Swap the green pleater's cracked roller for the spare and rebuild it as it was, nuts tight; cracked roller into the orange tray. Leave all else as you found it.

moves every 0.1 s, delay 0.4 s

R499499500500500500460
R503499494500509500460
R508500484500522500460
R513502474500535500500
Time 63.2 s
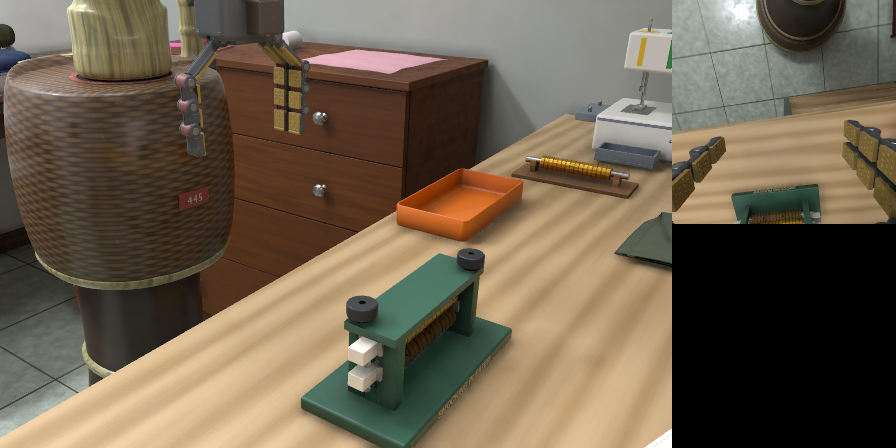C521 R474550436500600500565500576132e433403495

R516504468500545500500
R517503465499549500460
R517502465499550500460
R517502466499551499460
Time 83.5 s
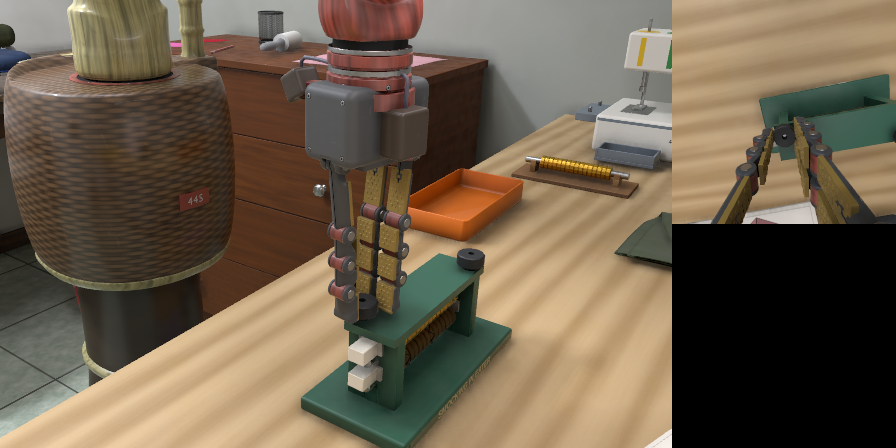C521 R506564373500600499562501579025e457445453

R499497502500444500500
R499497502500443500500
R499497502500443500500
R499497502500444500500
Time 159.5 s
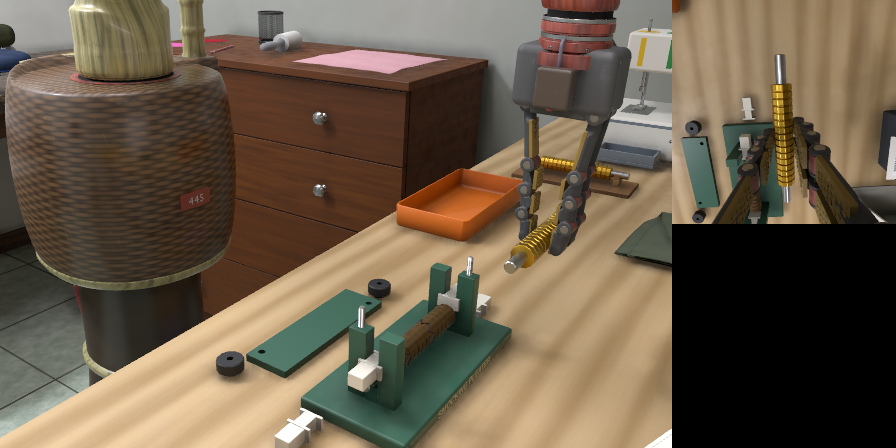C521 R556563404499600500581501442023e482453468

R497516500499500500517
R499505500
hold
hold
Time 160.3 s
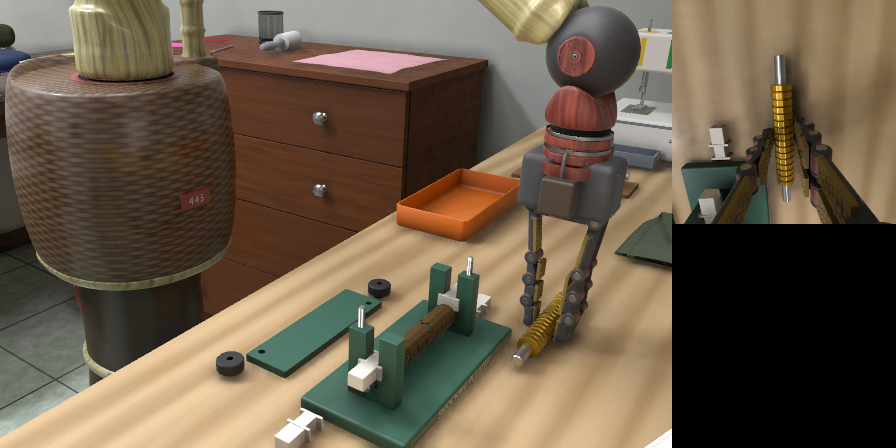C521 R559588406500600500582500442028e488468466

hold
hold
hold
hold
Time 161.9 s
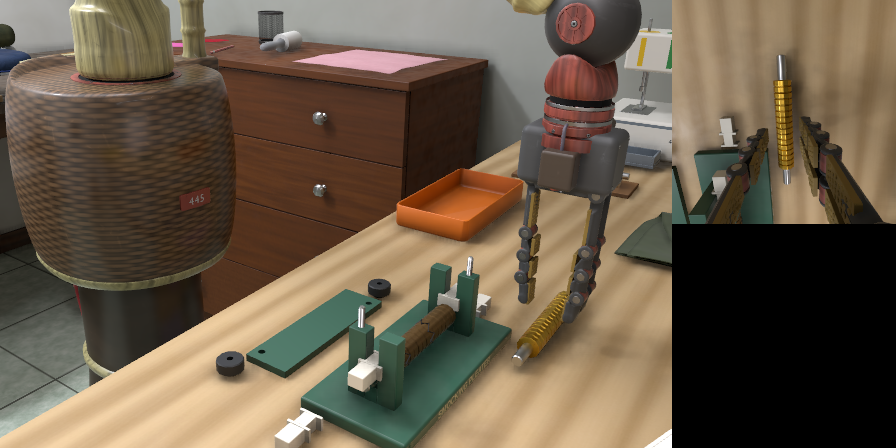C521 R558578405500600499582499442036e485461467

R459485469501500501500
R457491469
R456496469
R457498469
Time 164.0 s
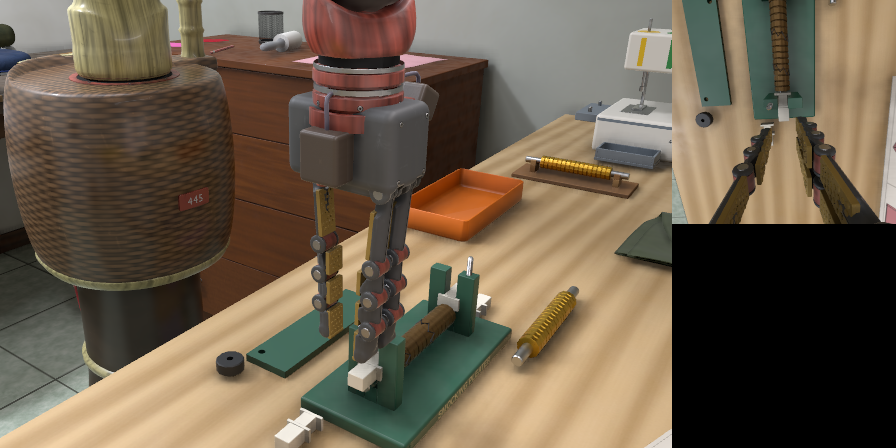C521 R504566364500600500581500442030e456453447

hold
R500512502
R500525502500499500500
R500529503
R500521501500500500500
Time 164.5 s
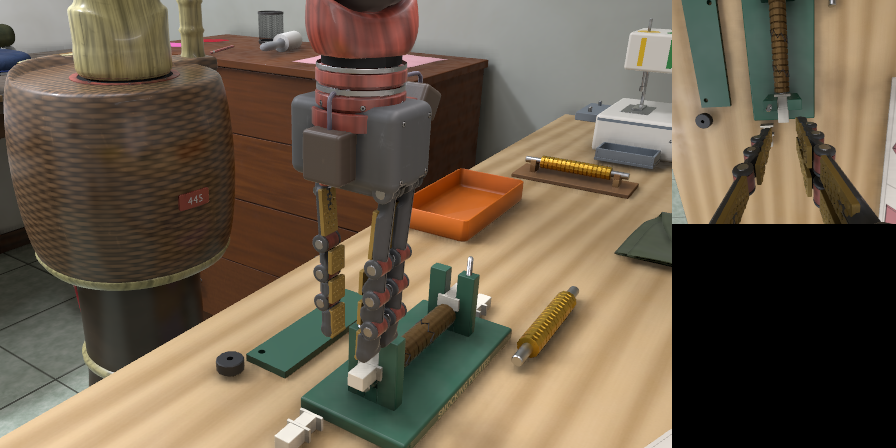C521 R505566364500600500581500442030e456453447

R500510502
R499502502
hold
R499498502500500500479
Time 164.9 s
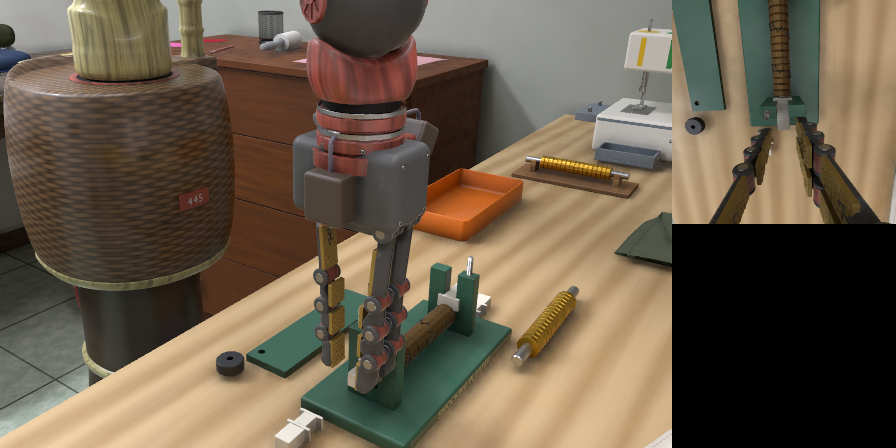C521 R505575364500600500582500442030e458458446

hold
hold
hold
hold
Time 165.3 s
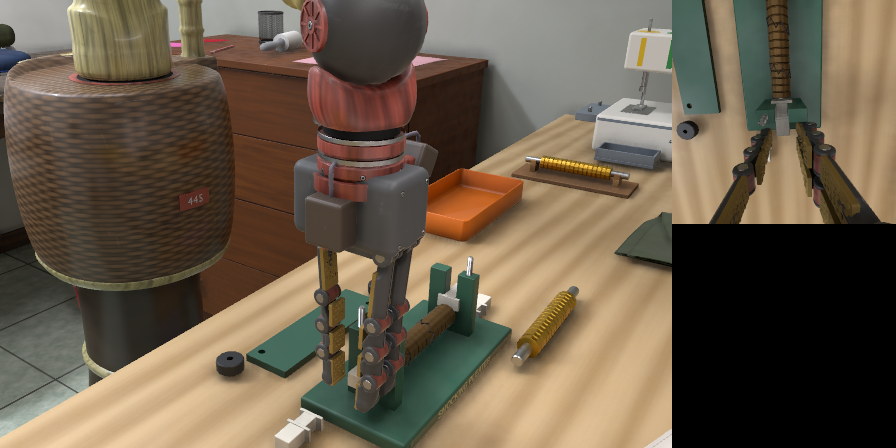C521 R505578364500600500581500442030e458460445

hold
hold
hold
hold
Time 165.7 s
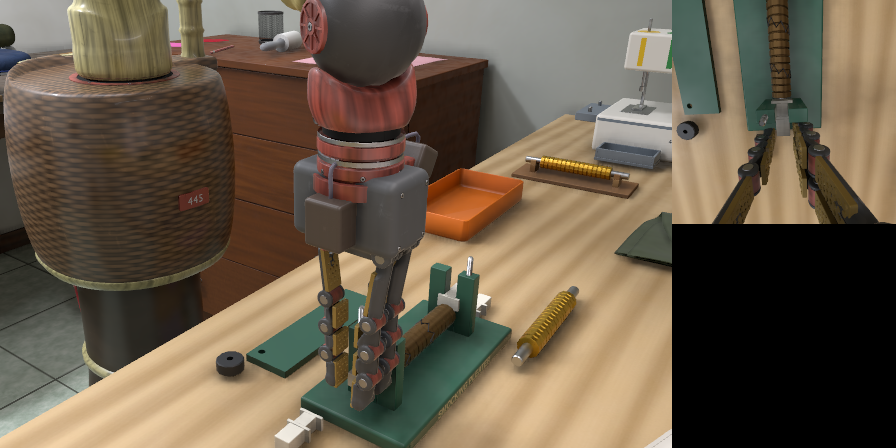C521 R505578364500600501581501442018e458460445

hold
hold
hold
R500488501
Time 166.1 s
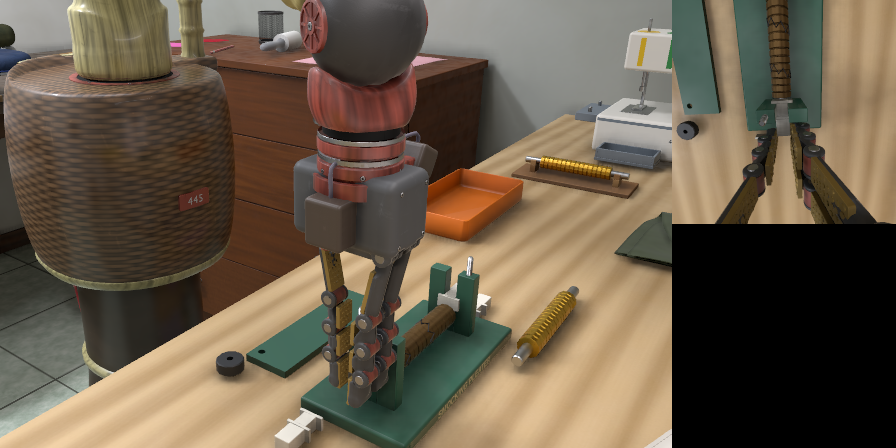C521 R505578364500600501581501442015e458460445

R500478501
R500470502
R500468502
R500462501
R497459502
R482466505
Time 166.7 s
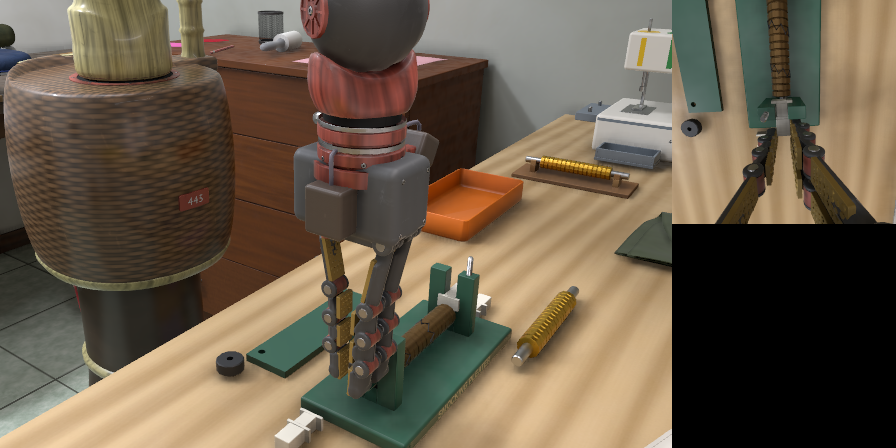C521 R505574364500600501581501442015e457457446

R465481510500500500500
R455497512
R456509511
R466527509
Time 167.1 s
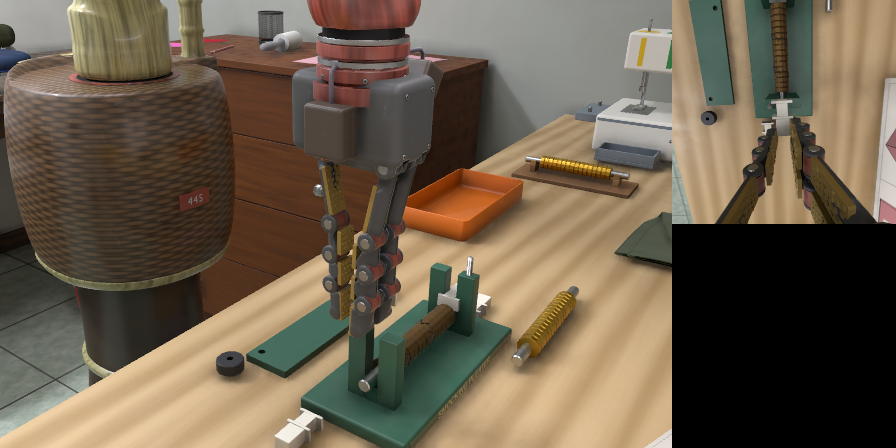C521 R505559364500600500581500442015e456449449

R479540507
R489548505
R496547502
R498542502
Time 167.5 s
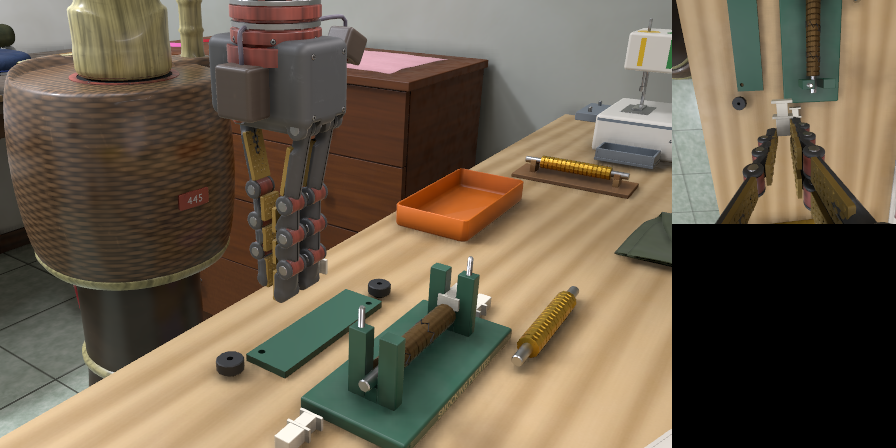C521 R488557368501600500581499442015e446439452

R499534502
R500521502
R500512502499500499515
R500504502
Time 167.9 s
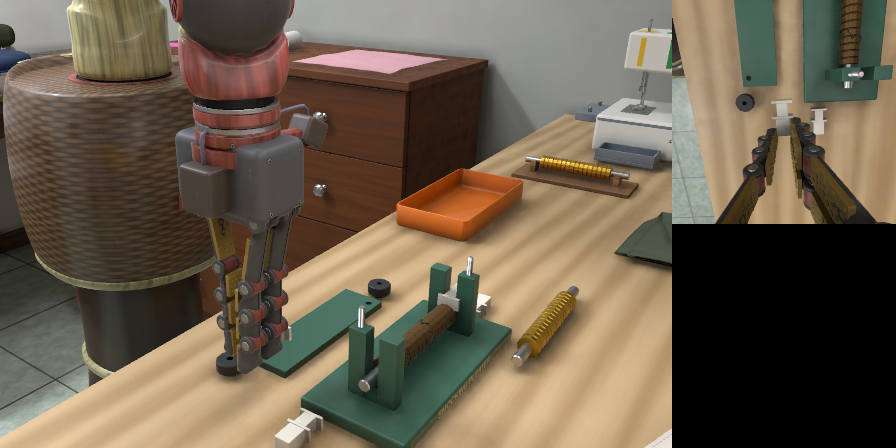C521 R482577369500600501581501442015e446447448

R499501502500500500500
hold
R500498501
hold
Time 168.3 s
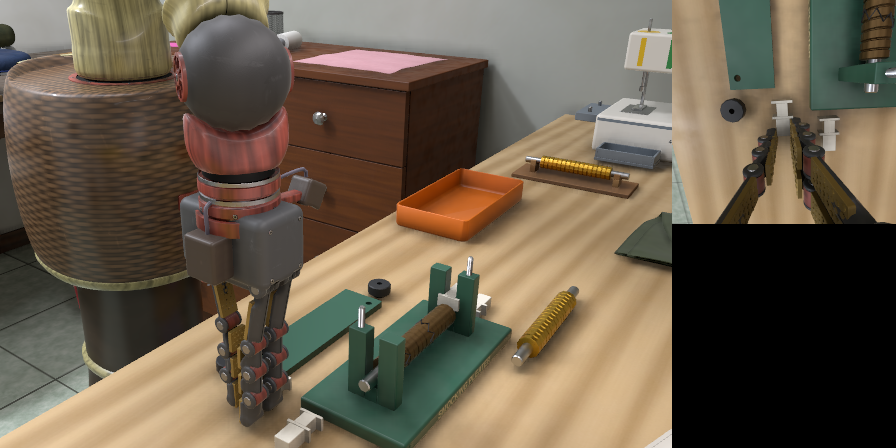C521 R482588369500600500581500442015e447453445

hold
hold
hold
hold
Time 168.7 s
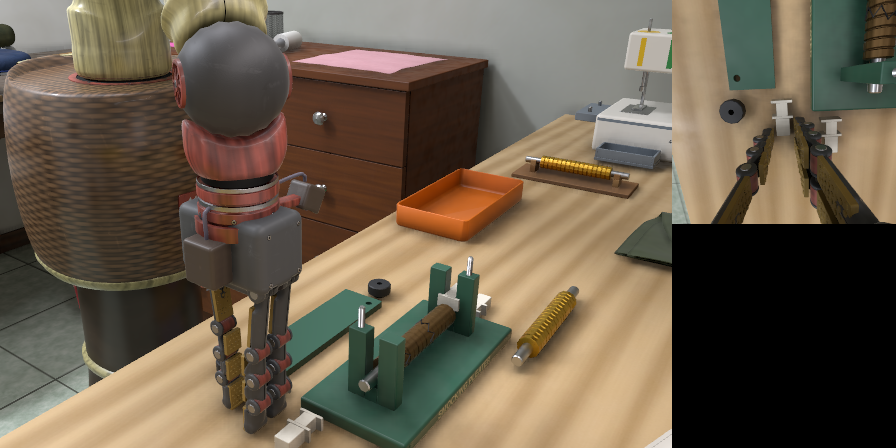C521 R482589369500600500581500442029e447454445

R500486501500499500500
R500473502500494500500
R502459502499478500500
R504454505500461500500
R510452508500452500500
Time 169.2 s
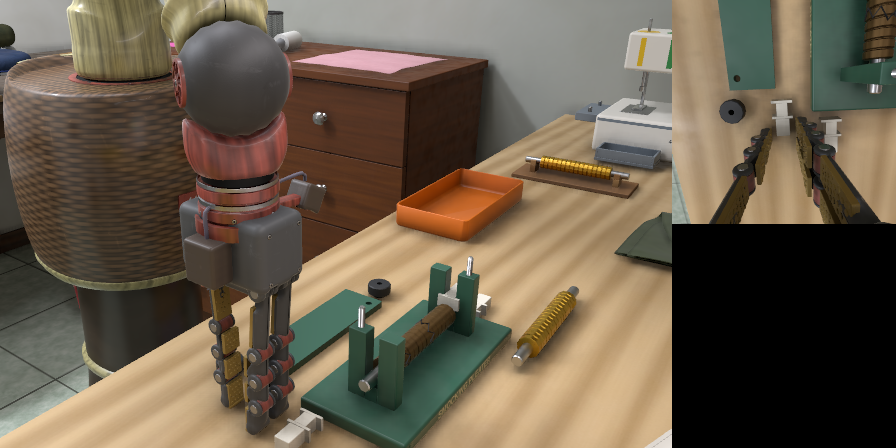C521 R481588369500600500582500442030e447454445

R516455512501450500500
R524462517501450500500
R531471522500450500500
R535483527500450500500
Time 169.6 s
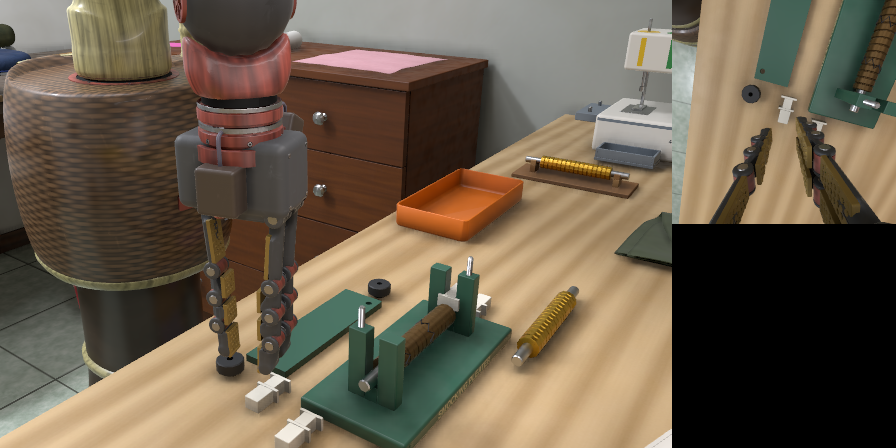C521 R483572370500600500598500478030e446445449

R538491529500450500500
R539496529501450500500
R539498529501450500500
R539498529500450499500
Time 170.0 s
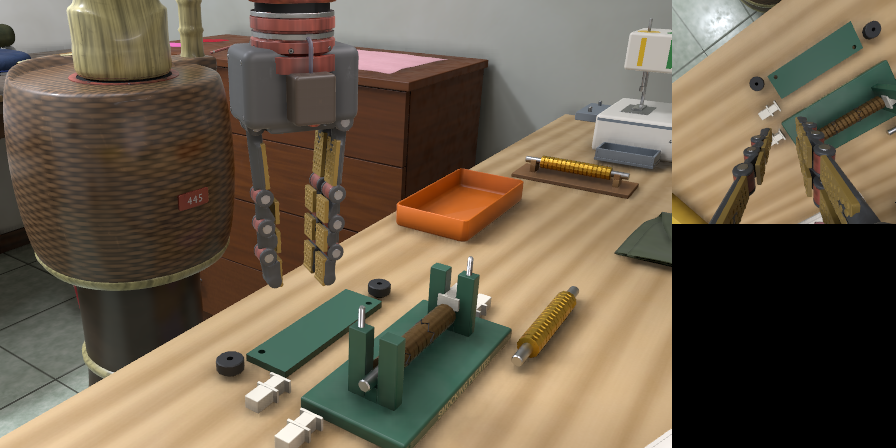C521 R494558378500600500587500550030e449435457

R539498529500450499500
R539499529500450500500
R539502529501450500500
R537508528501451499500
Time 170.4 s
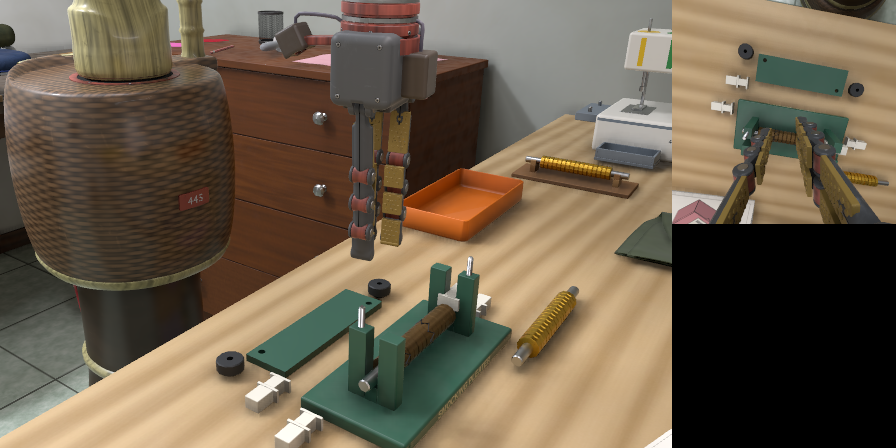C521 R511557390499600500530500595030e457434463

R533513525501453499500
R522517517500462499500
R511517509500474499500
R502511503500487499500
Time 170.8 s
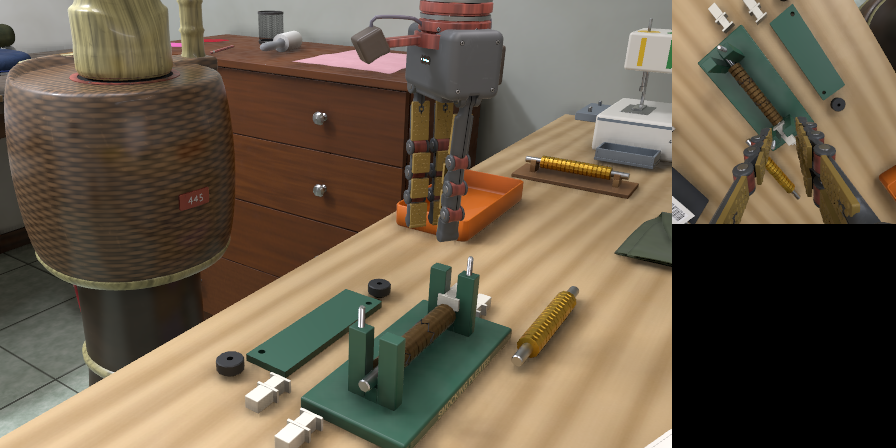C521 R528558402499600500457500590030e465435469

R499502500500495499500
R498498500
hold
hold
